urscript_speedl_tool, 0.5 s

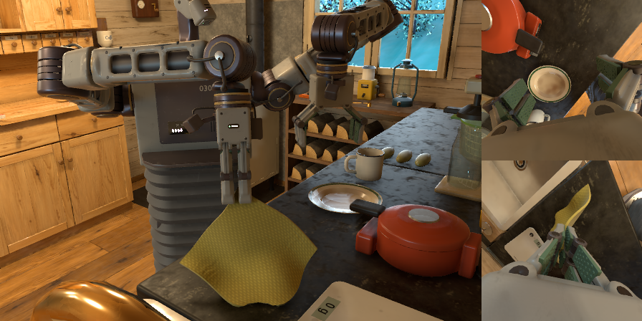R -15 298 662, 2 97 -25, -2 25 97, 3. L 187 276 879, 0 100 0, -99 0 -12, 112. Camera 1383, -1 34 94, 100 3 0

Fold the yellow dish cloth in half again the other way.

speedl(in_tool([0.003, 0.120, 0.067, 0.12, 0.00, 0.00]), a=5) # right
rq_move(255) # right
speedl(in_tool([0.000, 0.000, 0.000, 0.00, 0.00, 0.00]), a=5) # left
rq_move(0) # left
